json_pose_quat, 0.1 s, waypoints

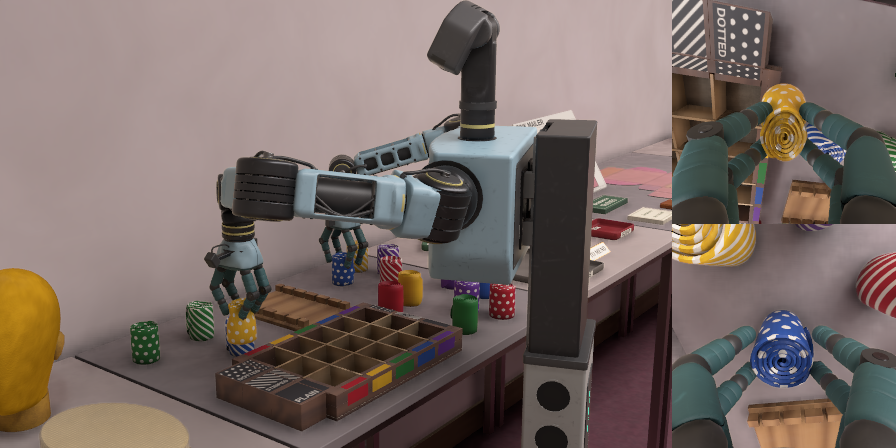R 454 -430 884, 0 0 -100, -89 46 0, 47, tips 19 -32 131, 19 32 131, -19 32 131, -19 -32 131. L 461 145 957, 1 0 -100, 98 -21 1, 22, tips 19 21 131, 19 -18 132, -19 -18 131, -19 18 132. Base. Camera -239 1597 1536, 32 -91 -25, -94 -33 -2
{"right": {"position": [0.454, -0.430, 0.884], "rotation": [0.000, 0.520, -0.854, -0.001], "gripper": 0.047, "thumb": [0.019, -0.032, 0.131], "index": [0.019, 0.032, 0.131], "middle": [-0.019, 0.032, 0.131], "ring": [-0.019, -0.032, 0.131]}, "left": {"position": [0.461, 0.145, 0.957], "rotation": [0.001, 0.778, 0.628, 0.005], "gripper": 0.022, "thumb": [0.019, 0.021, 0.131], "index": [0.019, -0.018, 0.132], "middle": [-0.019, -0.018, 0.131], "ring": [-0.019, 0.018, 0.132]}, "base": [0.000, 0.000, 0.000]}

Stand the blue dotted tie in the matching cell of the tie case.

{"right": {"position": [0.454, -0.429, 0.884], "rotation": [-0.002, 0.525, -0.851, 0.003], "gripper": 0.036, "thumb": [0.019, -0.025, 0.131], "index": [0.019, 0.026, 0.131], "middle": [-0.019, 0.024, 0.131], "ring": [-0.019, -0.026, 0.131]}, "left": {"position": [0.395, 0.102, 0.959], "rotation": [0.000, 0.812, 0.583, -0.001], "gripper": 0.008, "thumb": [0.019, 0.017, 0.130], "index": [0.019, -0.012, 0.130], "middle": [-0.019, -0.012, 0.130], "ring": [-0.019, 0.012, 0.130]}}
